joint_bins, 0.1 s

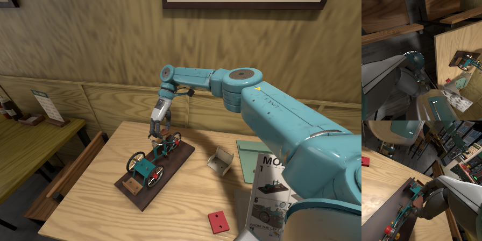R joints 97 33 -102 47 135 -89 -98, 550 -257 176, -8 -2 -100, -32 95 1, 32, tips 14 24 124, 24 72 125, 6 70 125. L joints 86 72 -88 71 140 -99 70, 418 365 247, -30 -95 0, 0 0 100, 9, tips 15 -30 124, 15 -64 126, 6 -43 74. Torso joints 286. Base. Head -36 39. Camera 146 -50 593, 63 -46 -62, -59 -81 0

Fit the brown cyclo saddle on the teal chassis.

127 128 128 128 128 128 127 47 128 128 128 128 128 128 128 128 128 128 128 128 128 128 128 128 23 128 128 128 128 128 128 128 128 128 128 128 128 128 128 128
